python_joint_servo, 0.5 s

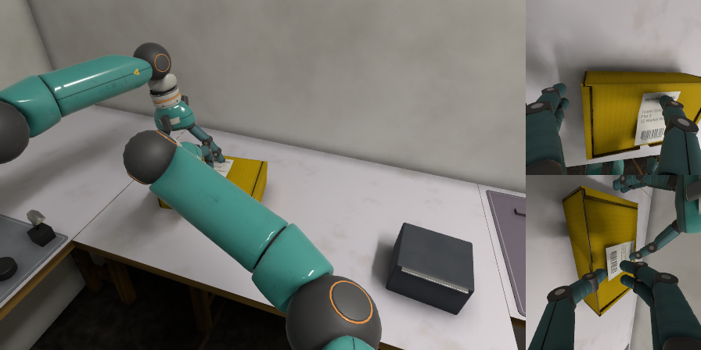R joints 120 12 -61 72 -140 81 -117, 620 218 112, 68 26 -69, 64 24 73, 18, tips 0 -18 145, 12 17 146, -12 17 146. L joints 123 61 -88 44 -66 85 -61, 694 318 66, 8 -21 -98, 34 -92 22, 126, tips 0 75 145, 12 -73 147, -12 -73 147. Torso joints 323. Base. Camera 215 -151 537, 68 39 -62, 51 -86 2
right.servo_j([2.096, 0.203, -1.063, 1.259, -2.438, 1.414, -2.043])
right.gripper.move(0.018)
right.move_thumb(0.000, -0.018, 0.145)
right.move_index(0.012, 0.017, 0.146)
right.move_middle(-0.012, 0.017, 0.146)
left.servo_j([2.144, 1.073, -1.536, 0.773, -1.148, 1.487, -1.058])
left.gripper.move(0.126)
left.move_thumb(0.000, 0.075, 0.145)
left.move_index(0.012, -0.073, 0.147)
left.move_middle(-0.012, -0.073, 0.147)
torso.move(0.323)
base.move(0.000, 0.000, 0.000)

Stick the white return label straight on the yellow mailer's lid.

right.servo_j([2.090, 0.249, -1.043, 1.319, -2.398, 1.448, -2.048])
right.gripper.move(0.061)
right.move_thumb(0.000, -0.043, 0.146)
right.move_index(0.012, 0.043, 0.146)
right.move_middle(-0.012, 0.042, 0.147)
left.servo_j([2.165, 1.072, -1.550, 0.785, -1.169, 1.515, -1.039])
left.gripper.move(0.117)
left.move_thumb(0.000, 0.061, 0.150)
